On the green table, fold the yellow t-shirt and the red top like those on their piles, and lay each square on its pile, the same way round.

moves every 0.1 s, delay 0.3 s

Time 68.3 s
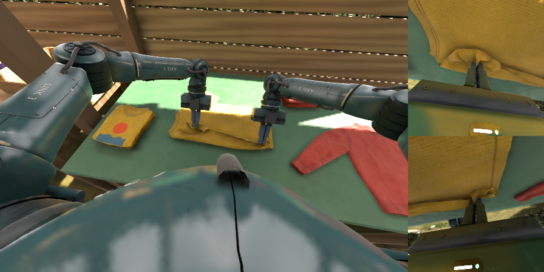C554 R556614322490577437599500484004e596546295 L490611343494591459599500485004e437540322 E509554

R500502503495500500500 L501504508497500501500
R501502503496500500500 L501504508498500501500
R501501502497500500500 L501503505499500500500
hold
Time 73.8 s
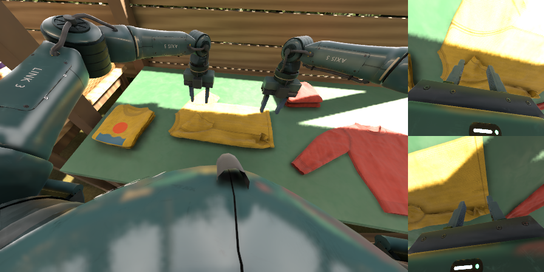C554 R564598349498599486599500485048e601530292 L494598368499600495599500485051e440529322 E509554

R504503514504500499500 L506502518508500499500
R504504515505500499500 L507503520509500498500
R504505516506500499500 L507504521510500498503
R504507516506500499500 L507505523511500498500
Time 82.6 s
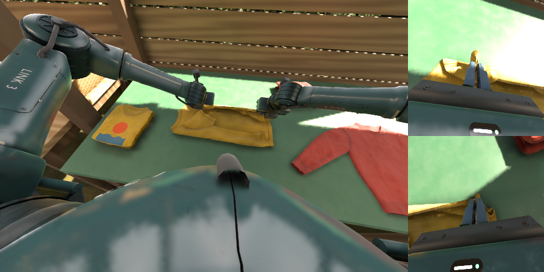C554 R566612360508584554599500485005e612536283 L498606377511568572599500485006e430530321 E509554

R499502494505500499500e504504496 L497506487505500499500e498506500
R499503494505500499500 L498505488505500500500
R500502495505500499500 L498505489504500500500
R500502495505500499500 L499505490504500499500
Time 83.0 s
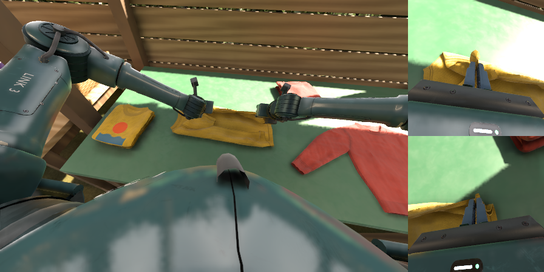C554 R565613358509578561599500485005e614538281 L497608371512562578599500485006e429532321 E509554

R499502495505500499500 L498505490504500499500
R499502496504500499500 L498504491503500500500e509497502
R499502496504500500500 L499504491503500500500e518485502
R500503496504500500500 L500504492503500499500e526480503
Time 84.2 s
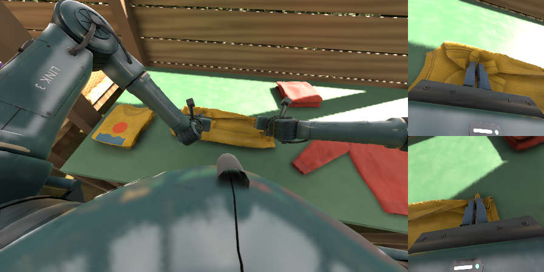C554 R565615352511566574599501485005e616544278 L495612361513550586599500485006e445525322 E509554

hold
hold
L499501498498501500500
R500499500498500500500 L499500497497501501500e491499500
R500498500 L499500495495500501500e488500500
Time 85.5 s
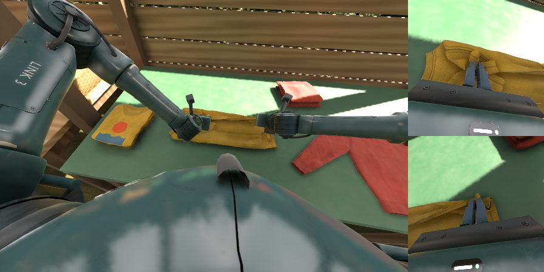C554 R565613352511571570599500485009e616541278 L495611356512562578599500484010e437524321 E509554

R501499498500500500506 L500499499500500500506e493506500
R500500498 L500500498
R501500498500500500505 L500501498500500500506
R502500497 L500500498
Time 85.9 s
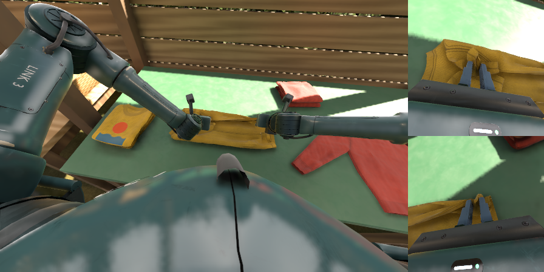C554 R565613351511571569599500485023e617541278 L494611356512562577599500484024e434526321 E509554

R501500497500500500505 L500500498500500500506
R501500498 L499500498
R501500498500500500506 L499500498500500500506
R501500497
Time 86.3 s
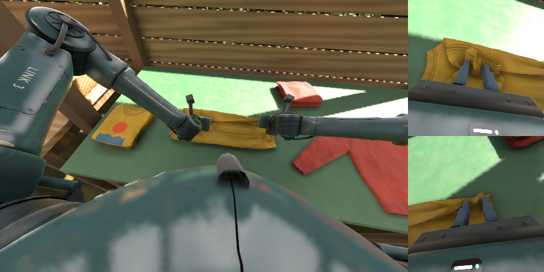C554 R566613350511571569599500485033e618541277 L494611355512562577599500484036e434527321 E509554

R501500497500500500505 L500500499500500500506
R501501498 L500500499
R500500497 L500500498
R500499494497500500500 L499500494498500500500
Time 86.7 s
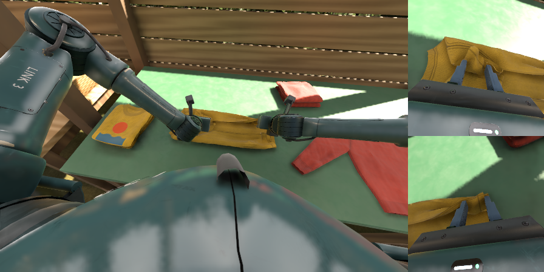C554 R566613349511571570599500485044e618541276 L494611354512562577599500484048e433527321 E509554

R500498492495500501500 L499499491495500500500e491499499
R499497491494500501500 L498498490493500501500e492499498
R499496490493500501500 L498498490492500502500e493495498
R499496490492500501500 L498497489491500502500e490495498
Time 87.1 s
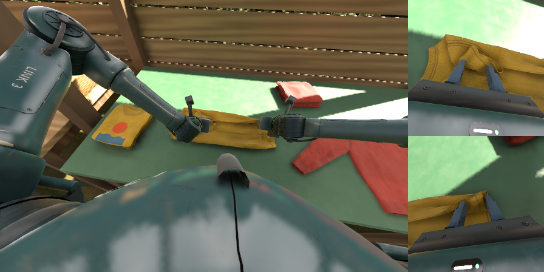C554 R566613347510574567599500485044e619540275 L494611352512565575599500484048e432527321 E509554

R499494490492500501500 L498495489491500501500e487498497
R499493490490500502500 L498495491490500501500e489495497
R499491491489500502500 L498493493488500502500
R500489493489501502500 L498490493488500502500
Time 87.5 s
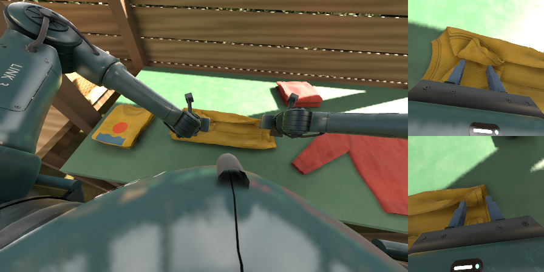C554 R566611342509581558599499485044e620536275 L493610347510575566599500484048e428525320 E509554

R500489492488500501500 L496489494488500502500
R499487492488500502500 L495487494487500503500
R499486493489500502500 L495485495487500503500
R500485494489500502500 L494483496487500502500
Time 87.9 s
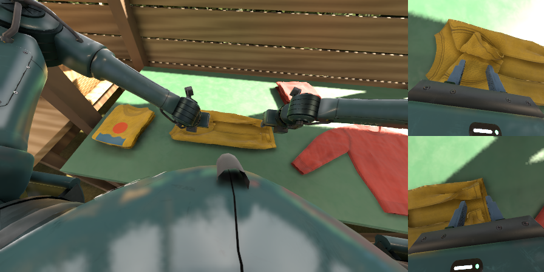C554 R566607338507590543599499485044e620531274 L492606344508585551599500484048e424519318 E509554

R500484495489500501500 L494483497488499502500
R500484496490500502500 L494483497489499502500
R500486497491500502500 L494484498490500502500
R501487497492500501500 L495484499491500501500
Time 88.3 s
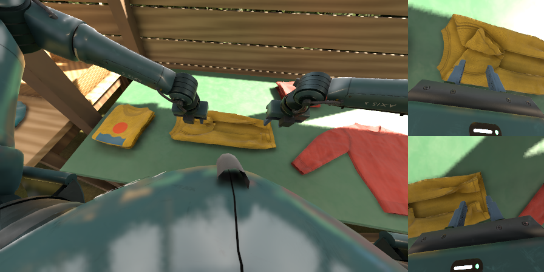C554 R566600336505596528599499485044e619526275 L489599342505594534599500484048e421513315 E509554

R500487498493500501500 L495486499492500501500
R501488499493501501500 L495486500493500501500
R501490500494500500500 L496488501494500501500
R500494500497500500500 L498493501496500501500
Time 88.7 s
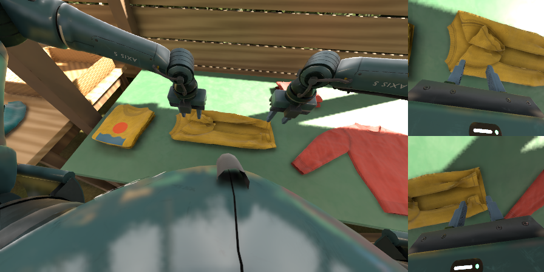C554 R566594334502599515599500485044e618524275 L487592341504598521599500484048e418511314 E509554

R500498500
hold
hold
R500502506498500500497 L503502506499500500500
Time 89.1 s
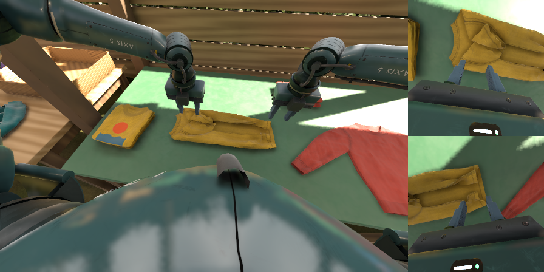C554 R566591334502599510599499485044e617522276 L486589342502599515599500484048e417510313 E509554

R501504511497500501494 L506503512498500500494
R501506515496500501500 L508504516498500500500
R501506515496500501495 L508505517498500501492
R501507517496500501500 L509507518497500501500e518506507
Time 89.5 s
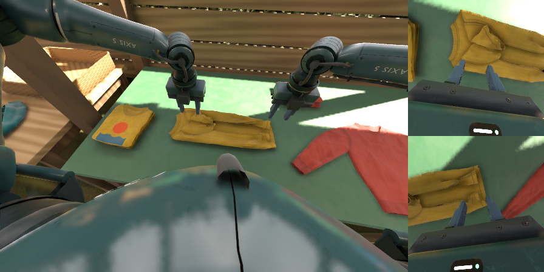C554 R566592337502600508599500485038e616523278 L487589344502599513599500484045e419511314 E509554

R502509518495500501494 L510509520497500500493
R502511519495500501500 L511511522496500500500
R502513520495500501494 L511512523496500501493
R503514520494500501500 L511514522496499501500
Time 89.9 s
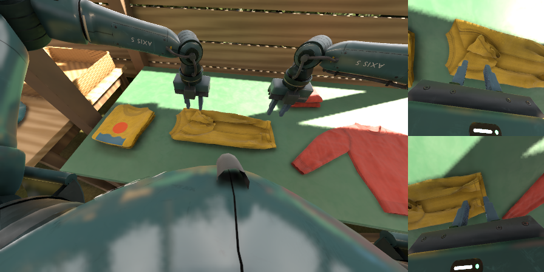C554 R566595344500600500599500485027e610525284 L491592352501600509599500484030e426514317 E509554

R503515520494500501497 L511516521496499500496
R502516519496500500500 L511517521497500500500
R502517518 L510517520
R503517516500500500500 L509517518
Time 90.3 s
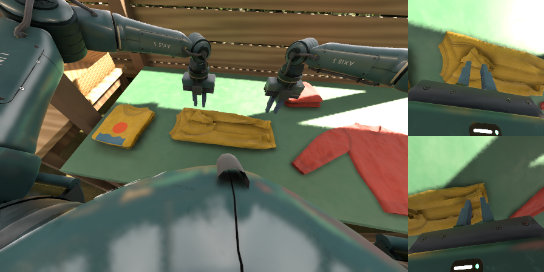C554 R568602354498600490599500484018e602531292 L496599363500600501599500485019e436522321 E509554

R503517514500500500497 L509518515500500500496
R502516510 L507518511
R501514505 L504517507
R500513500 L501515501
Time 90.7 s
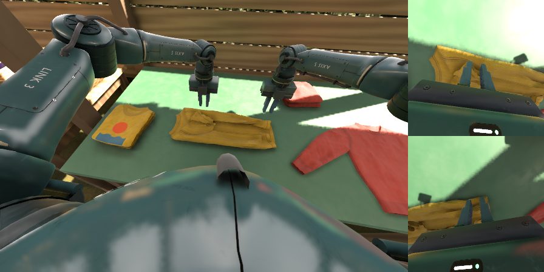C554 R568608360498599489599500485015e594536297 L500606370500600500599500485015e446531322 E509554

R499511496 L499512497
R499507494501500500500e506498497 L498508493
R500502494 L498502491501500500500
R499500494501500500500 L498499490
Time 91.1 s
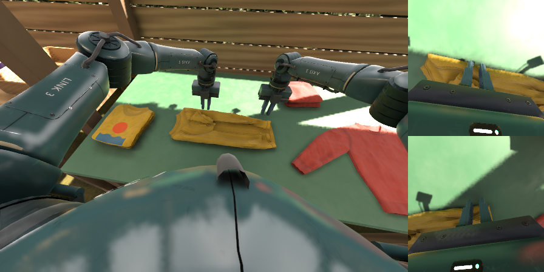C554 R568614360498599490599500485015e593540297 L501613371500600500599500485015e449535322 E509554

R498501493502500500500 L498500490501500500500
R499500492 L497500490
R499500491502500500500 L497500489501500500500
R498500491502500499500 L497500487
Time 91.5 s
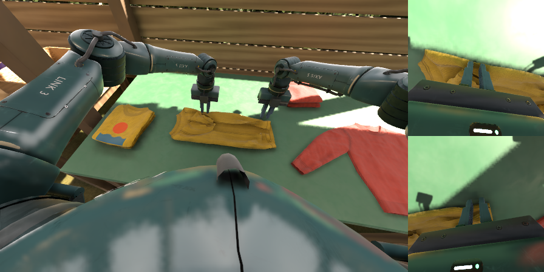C554 R568615358498600492599500485015e596538295 L500614367500600501599500485015e445534322 E509554

R498500491502500499500 L497500485501500500500e491490499
R499500490502500500500 L497500484
R499500488502500500500 L497500483501500499500
R498500488502500500500 L496500483
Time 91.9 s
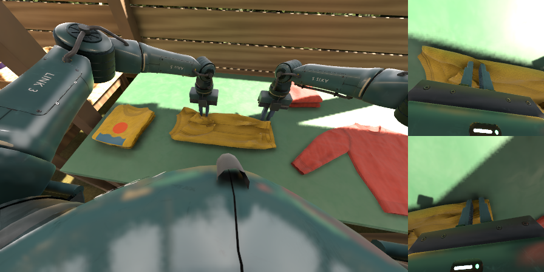C554 R567615354500600495599500485015e601536293 L499613361500600503599500485015e441530322 E509554

R497500488503500500500 L496500482501500500500
R498501488503500499500 L496500482502500500500
R499501487503500499500 L496500482502500500500
R498500488503500500500 L496500482502500500500
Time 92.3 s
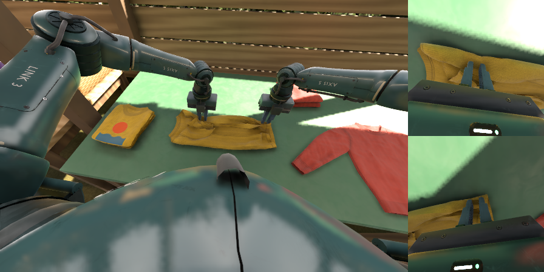C554 R567615348500600499599500485015e605535289 L497613354501600505599500485015e436527321 E509554

R498500488502500500500 L497500483503500500500
R498500489502500500500e506493494 L497500485503500499500
R498500490503500500500e507494493 L497500485502500499500
R498499491 L498500486502500500500
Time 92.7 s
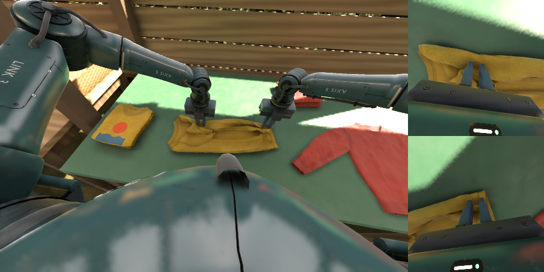C554 R566615343500600503599500485015e609534286 L496613346501600509599500485015e433523321 E509554

R499500491502500499500 L498500487502500500500
R499500492502500499500 L497501489e499494499
R498500493502500500500 L497500490501500500500
R499500494 L499500490
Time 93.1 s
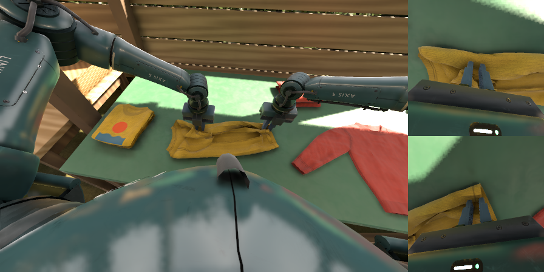C554 R565614339501600507599500485015e612532283 L495613340502599513599500485015e430521320 E509554

R499500493501500500506 L498499491501500500505
R499495494 L496495492
R499490494500500500510 L494490492501500500509
R499485495500500500500 L492486493
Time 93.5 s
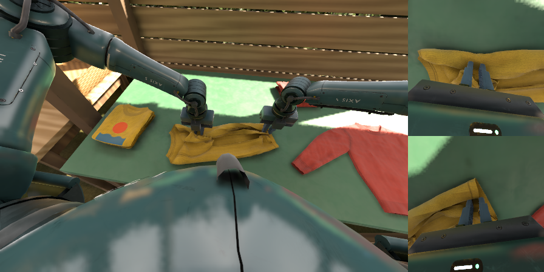C554 R565615336501600509599500485020e614531281 L494613336502599514599500485019e430519319 E509554

R499482495500500500507 L491483494500500500507
R499479496 L489481497499500500500
R499477497500500500506 L488479500498500500507
R499477497 L487478503498500500500
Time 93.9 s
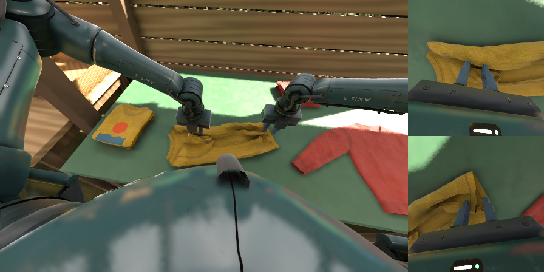C554 R564609333501600510599500485036e615529279 L491607332502599515599500485035e426515317 E509554

R498476498500500500504 L487478503498500501505
R498478499 L487480504498500501500
R498481500500500500504 L488482504498500501503
R498484500 L490485505498500500500
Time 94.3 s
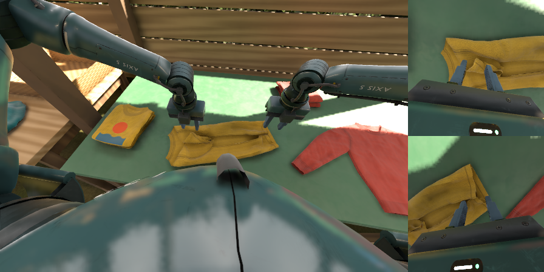C554 R564598332501600510599500485046e617525277 L485598333502599513599500485047e418511314 E509554

R499486500 L492488504
R499492500 L494494502e495495496
L498498501
R500500500
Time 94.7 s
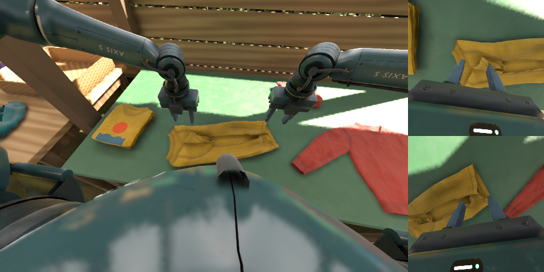C554 R563591332501600510599501485050e617522276 L480591335502599510599500485050e413509311 E509554

hold
L500500500500499500500
L501500499499496500500
L501500499499493500500
L501501500500492500500
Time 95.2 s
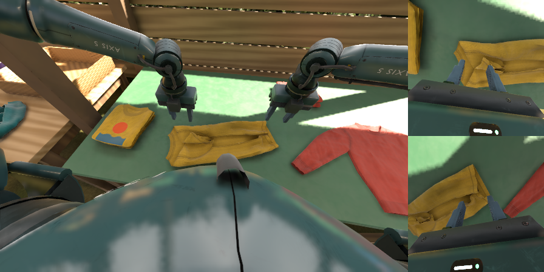C554 R563590332501600510599500485050e617521276 L480590335502599510599500485050e412508310 E509554

L501501500500492500500
L502500499499491500500
L502500499499490500500
L502500500500490499500
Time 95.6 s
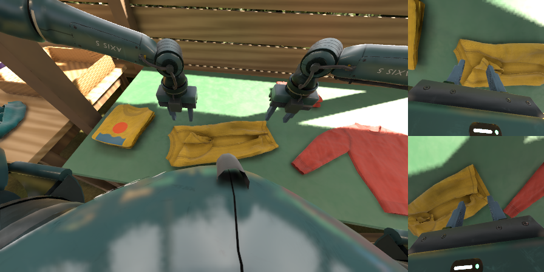C554 R563590332501600510599500485050e617521276 L480591335501600510600500495050e414508311 E509554

L502501499500489499503
L502501499499488500500
L503501499499488500500
L504501499499487499500
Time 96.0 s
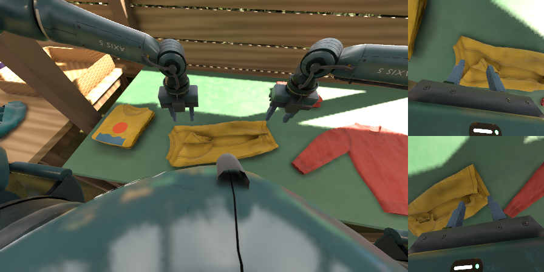C554 R563591332501600510599500485050e617522276 L481591334500600509599499510050e415508311 E509554

L503502498499486499500e506496501
L503502498499485500500
L504501498500485500500
L505503498499484499503
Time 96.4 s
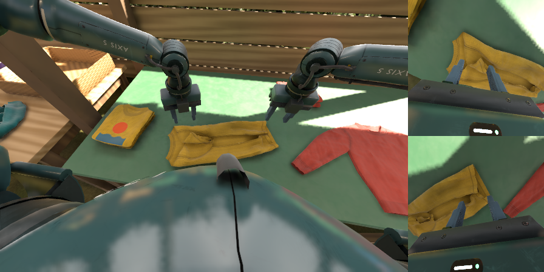C554 R563591332501600510599500485050e617521276 L482591334499600507596498529053e417507312 E509554

L505503498499483499500
L505503497499483500500
L505504497499483500500
L505504497499483499500
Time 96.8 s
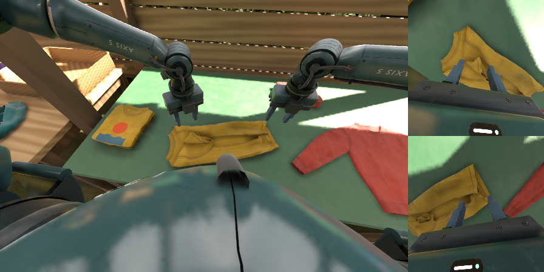C554 R563591332501600510599500485050e617522276 L484593333499600505586498551056e420507313 E509554

L506505497499483499500
L506505497499484499500
L506505497499484500503
L505505497499484500500e509498501
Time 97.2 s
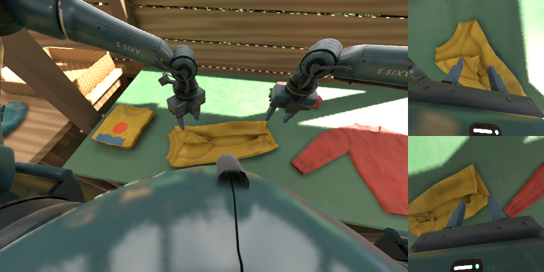C554 R563591332501600510599500485050e617522276 L486594332498600504569499572056e423507314 E509554

L506506497500484499500
L506505497500485499500
L505506497499486500500
L505506498499487500500
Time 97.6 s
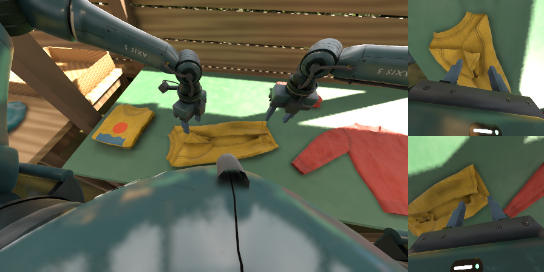C554 R563590332501600510599500485050e617521276 L489596330499600502547499588059e426506315 E509554

L505506497499488499500
L505505497500488499500
L504506498500489500500
L504509498500490500500
